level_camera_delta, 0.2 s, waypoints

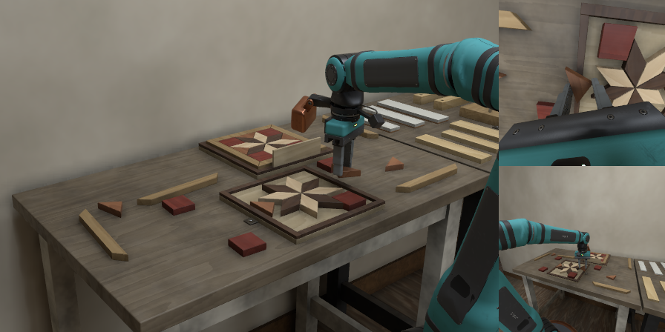R 217 550 1329, 0 100 0, -55 0 -83, 37. Base. Camera 615, 0 38 92, 100 0 0

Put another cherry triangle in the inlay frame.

R480504495500526500490 B500500500
